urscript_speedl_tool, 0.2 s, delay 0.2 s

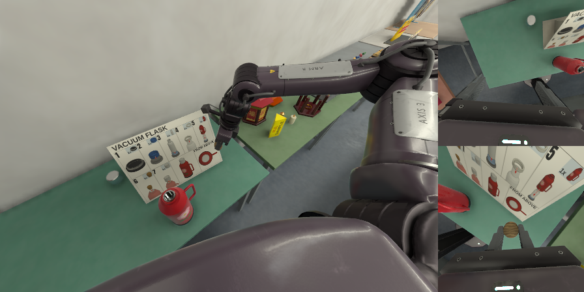R 0 465 374, -25 97 6, 21 0 98, 31. L -538 210 50, 0 100 0, 95 0 31, 110. Base. Head -18 52. Camera 679, 0 79 61, 100 0 0

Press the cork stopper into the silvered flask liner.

speedl(in_tool([0.103, -0.214, -0.056, 0.00, 0.00, 0.00]), a=5) # right
rq_move(255) # right
speedl(in_tool([0.001, -0.002, 0.001, 0.00, 0.00, 0.00]), a=5) # left
rq_move(0) # left
set_base([0.000, 0.000, 0.00])
set_head([0.00, 0.00])
